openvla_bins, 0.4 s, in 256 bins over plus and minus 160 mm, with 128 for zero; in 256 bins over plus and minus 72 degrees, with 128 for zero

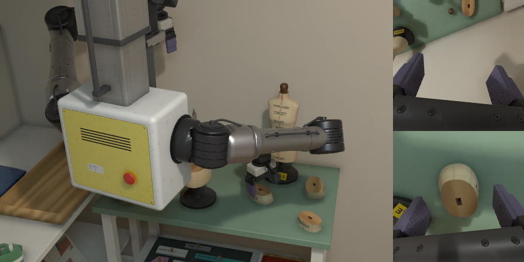R 238 195 1906, 11 86 50, -81 37 -45, 94. L -122 -309 1912, 11 85 52, -64 -34 69, 94. Base. Camera 1126, -4 -89 -46

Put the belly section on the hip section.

132 154 145 128 128 127 247 128 128 128 128 128 128 255 128 128 128
